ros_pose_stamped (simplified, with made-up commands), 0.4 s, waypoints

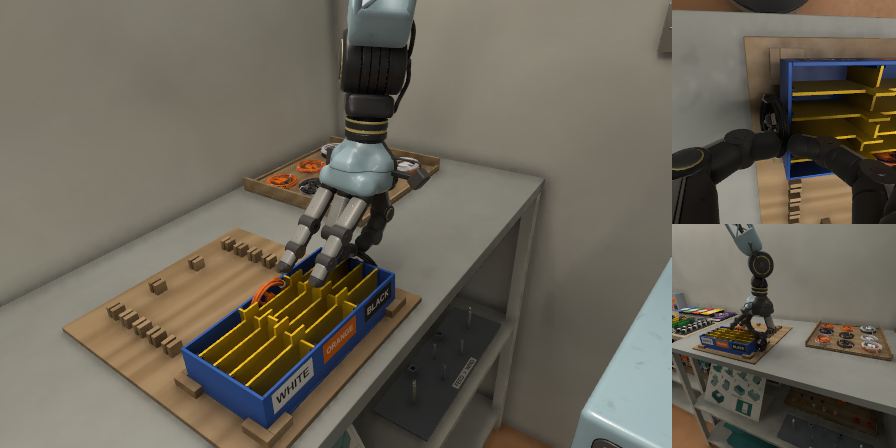R 557 12 940, 0 16 -99, -6 99 16, 6, tips 0 -16 159, 30 124 157, 0 14 160, -30 122 159. Base. Camera 136 476 1339, 62 -62 -49, -73 -68 -5
pose: {position: {x: 0.5570, y: 0.0116, z: 0.9399}, orientation: {x: -0.030, y: 0.996, z: 0.080, w: 0.003}}
gripper: {position: 0.0061}
thumb: {thumb_x: 0.0000, thumb_y: -0.0156, thumb_z: 0.1586}
index: {index_x: 0.0303, index_y: 0.1245, index_z: 0.1568}
middle: {middle_x: 0.0000, middle_y: 0.0138, middle_z: 0.1605}
ring: {ring_x: -0.0303, ring_y: 0.1222, ring_z: 0.1593}
base: {forward: 0.0000, left: 0.0000, turn_left: 0.000}

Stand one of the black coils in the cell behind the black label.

gripper: {position: 0.0000}
thumb: {thumb_x: 0.0000, thumb_y: -0.0099, thumb_z: 0.1547}
index: {index_x: 0.0303, index_y: 0.1175, index_z: 0.1629}
middle: {middle_x: 0.0000, middle_y: 0.0035, middle_z: 0.1545}
ring: {ring_x: -0.0303, ring_y: 0.1181, ring_z: 0.1629}
